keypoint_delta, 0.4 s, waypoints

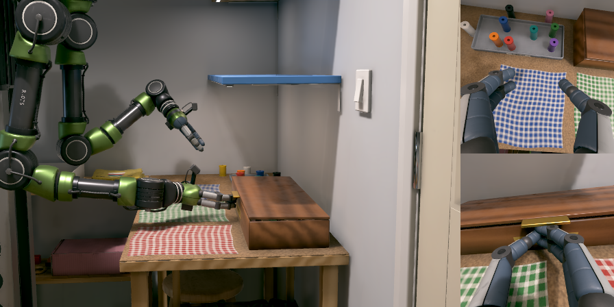R -1 353 1573, 98 19 8, 8 1 -100, 0, tips 0 -3 144, 12 5 146, -12 5 146. L -108 248 1960, 61 79 6, 9 0 -100, 70, tips 0 44 145, 12 -43 146, -12 -43 146. Base. Camera 410, 0 14 99, 100 1 0

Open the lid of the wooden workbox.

R500487500500502500500502500t500500499i500498499m500498499 L499500500500500495501498504t500500500i500500500m500500500 B500500500
